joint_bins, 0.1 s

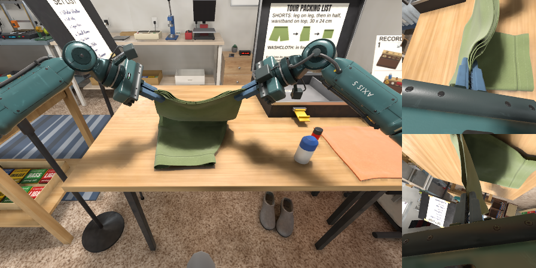R joints 76 40 -56 83 -82 65 -66, 599 -113 957, 35 71 -61, -87 0 -49, 4. L joints 78 43 -61 84 102 -63 -67, 598 122 952, 35 -71 -61, -87 0 -50, 4. Torso joints 247. Base. Head 0 38. Camera 116 0 1188, 79 0 -62, 0 -100 0

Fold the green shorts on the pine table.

126 130 128 133 127 126 129 0 126 131 128 133 127 130 129 0 128 128 128 128 128 128
